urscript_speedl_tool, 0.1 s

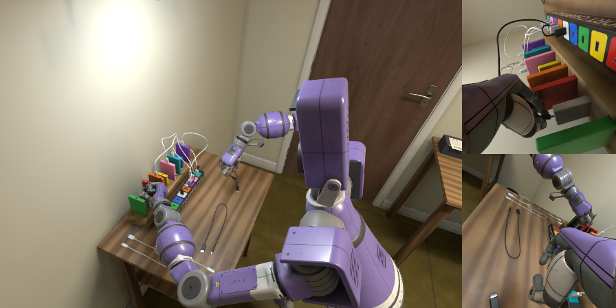R 72 929 914, -3 100 -2, -67 -4 -74, 10, tips 17 30 106, 18 65 108, 6 43 74, -10 40 66. L -272 904 760, -86 32 39, -38 10 -92, 0, tips 15 -40 123, 25 -55 125, 7 -54 125, -10 -43 56. Base. Camera 1049, 5 66 75, 100 -8 0

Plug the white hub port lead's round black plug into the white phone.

speedl(in_tool([0.000, 0.000, 0.000, 0.00, 0.00, 0.00]), a=5) # right
rq_move(229) # right
set_thumb([0.000, 0.000, 0.000]) # right
set_index([0.000, 0.000, 0.000]) # right
set_middle([0.000, 0.000, 0.000]) # right
set_ring([0.000, 0.000, 0.000]) # right
speedl(in_tool([0.009, 0.011, 0.002, 0.00, 0.00, 0.00]), a=5) # left
rq_move(255) # left
set_thumb([0.010, -0.070, -0.070]) # left
set_index([-0.010, 0.040, -0.030]) # left
set_middle([0.000, 0.040, -0.030]) # left
set_ring([0.000, 0.000, 0.000]) # left
set_base([0.000, 0.000, 0.00])
